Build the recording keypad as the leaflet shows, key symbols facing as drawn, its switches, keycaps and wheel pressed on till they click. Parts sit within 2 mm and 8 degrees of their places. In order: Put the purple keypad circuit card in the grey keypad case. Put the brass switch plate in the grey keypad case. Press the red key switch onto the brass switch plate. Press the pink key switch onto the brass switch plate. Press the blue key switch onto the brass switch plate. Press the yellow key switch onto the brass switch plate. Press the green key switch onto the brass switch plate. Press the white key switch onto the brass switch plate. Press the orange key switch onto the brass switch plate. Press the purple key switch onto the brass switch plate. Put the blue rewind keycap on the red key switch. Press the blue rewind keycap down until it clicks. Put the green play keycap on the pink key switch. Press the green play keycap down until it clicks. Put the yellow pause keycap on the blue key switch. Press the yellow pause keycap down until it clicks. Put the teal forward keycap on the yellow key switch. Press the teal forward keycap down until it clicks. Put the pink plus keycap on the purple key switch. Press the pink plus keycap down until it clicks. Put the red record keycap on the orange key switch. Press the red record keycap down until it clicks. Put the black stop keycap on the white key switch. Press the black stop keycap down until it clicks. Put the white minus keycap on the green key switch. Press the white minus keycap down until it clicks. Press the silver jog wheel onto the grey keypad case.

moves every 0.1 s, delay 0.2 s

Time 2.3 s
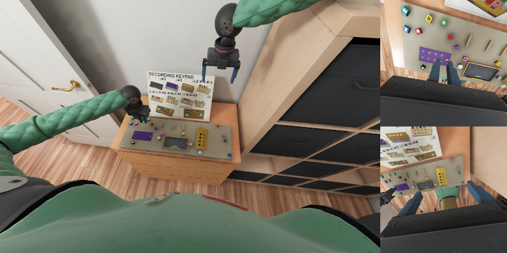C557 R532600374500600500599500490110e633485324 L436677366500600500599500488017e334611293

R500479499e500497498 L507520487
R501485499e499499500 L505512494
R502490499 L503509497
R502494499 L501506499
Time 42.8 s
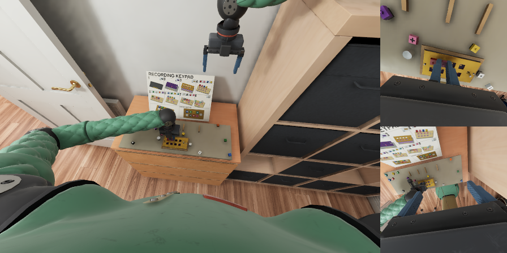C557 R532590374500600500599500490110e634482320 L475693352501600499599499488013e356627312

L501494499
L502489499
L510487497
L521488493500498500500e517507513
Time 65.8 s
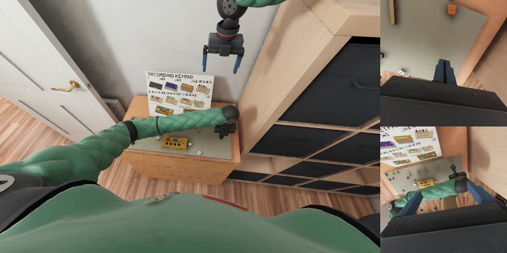C557 R532590373500600500599500490110e633481320 L543685351500600500600500494004e419645334

L440493495e443489489
L441495495e444487487
L440498495500502500500
L441500495
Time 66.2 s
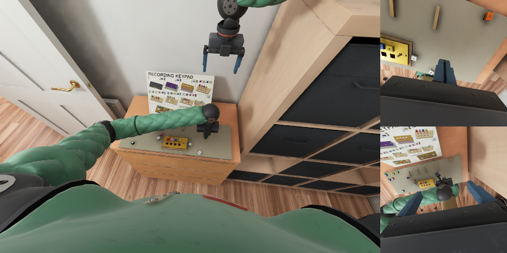C557 R532590373500600500599500490110e634481320 L519682349500600500600500493004e396641330

L440501495500502501500
L441501496
L440504496499501500500e446476477
L441505495499502500500
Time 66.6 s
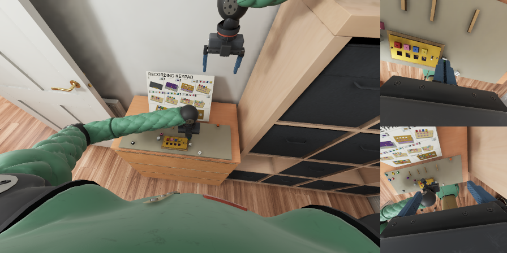C557 R532590374500600500599500490110e634481320 L495682348500600501599500490004e373634321

L447506495
L453507496
L467507497
L480505498500501500500
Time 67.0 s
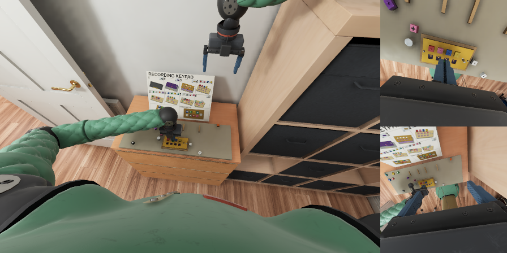C557 R532590374500600500599500490110e635482320 L473685346500600500599500488004e353624310

L491507499
L498510499
L501509499
L501504499
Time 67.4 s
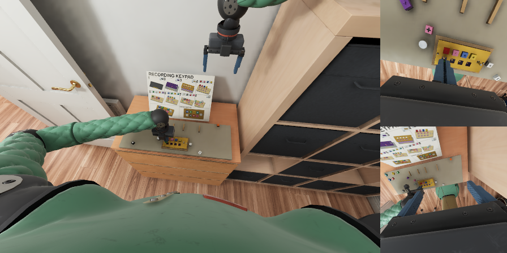C557 R533590374500600500599500490110e635482320 L468689346500600499599500487004e349622307

L500500499
hold
hold
hold
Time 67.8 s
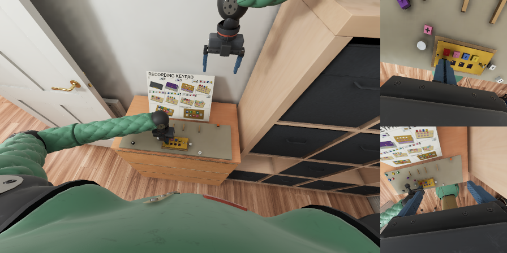C557 R532590374500600500599500490110e635482320 L467690346500600500599500487004e349623306

hold
hold
hold
L503499499
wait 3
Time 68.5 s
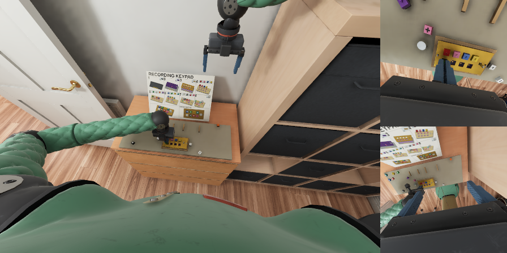C557 R533590374500600500599500490110e635482320 L468690346500600499599500487004e349623306

L501499499501500500500
L501500499
hold
hold
hold
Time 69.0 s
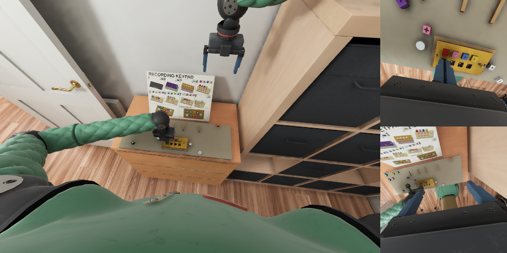C557 R532590374500600500599500490110e634482320 L468691346500600500599500487004e349623306

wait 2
L501499499500499501500
L501500499
L501502499
L501503498
hold
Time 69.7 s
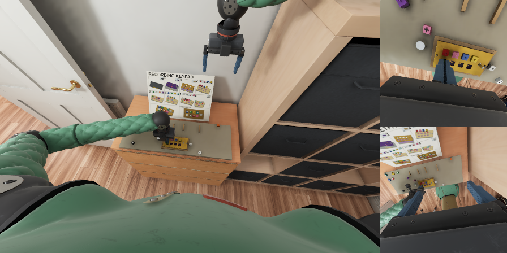C557 R532590374500600500599500490110e634482320 L468691346500600500599500488004e350624306

hold
hold
L500501499
L500503499
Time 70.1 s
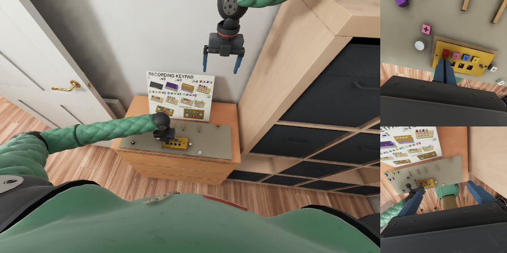C557 R532590374500600500599500490110e634482320 L468692346500600500599500488004e350624306

L500506499
L501507499
L501508499e503501503
hold
